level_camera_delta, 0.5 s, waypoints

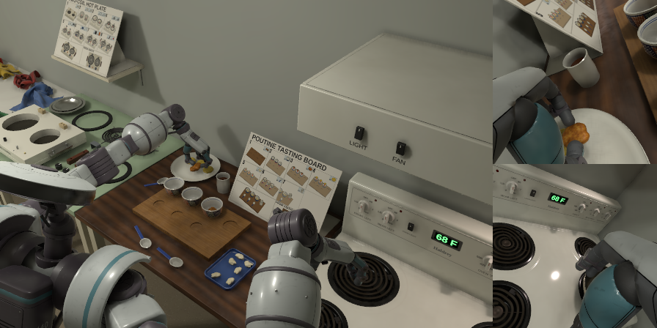R 200 921 784, 0 100 -1, 97 0 25, 119, tips 21 -14 152, 30 130 154, 6 130 155. L -220 1198 1665, -1 100 0, -94 -1 34, 12, tips 25 -34 133, 26 -79 135, 9 -54 84. Camera 1248, 0 58 81, 100 1 0

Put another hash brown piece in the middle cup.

R500500500t500500500 L513443474500475500496t500498499i501504499m500500500
